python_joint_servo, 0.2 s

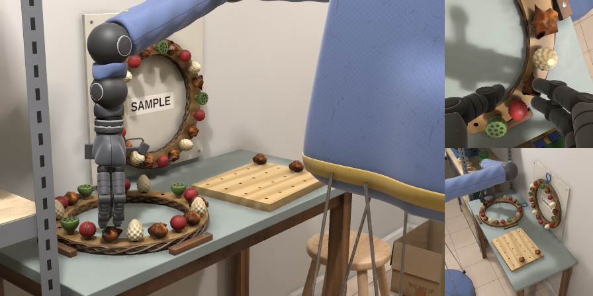R joints 92 0 -109 98 -66 1 40, 604 232 72, -4 8 -100, -84 54 8, 38, tips 0 -32 177, 15 28 176, -15 30 178. Torso joints 737. Base. Camera -429 1027 546, 65 -72 -25, -74 -67 0
arm.servo_j([1.609, 0.000, -1.904, 1.716, -1.150, 0.016, 0.706])
arm.gripper.move(0.038)
arm.move_thumb(0.000, -0.032, 0.177)
arm.move_index(0.015, 0.028, 0.176)
arm.move_middle(-0.015, 0.030, 0.178)
torso.move(0.737)
base.move(0.000, 0.000, 0.000)

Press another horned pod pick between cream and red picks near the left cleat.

arm.servo_j([1.607, -0.005, -1.910, 1.716, -1.151, 0.004, 0.712])
arm.gripper.move(0.044)
arm.move_thumb(0.000, -0.034, 0.177)
arm.move_index(0.015, 0.034, 0.179)
arm.move_middle(-0.015, 0.033, 0.179)
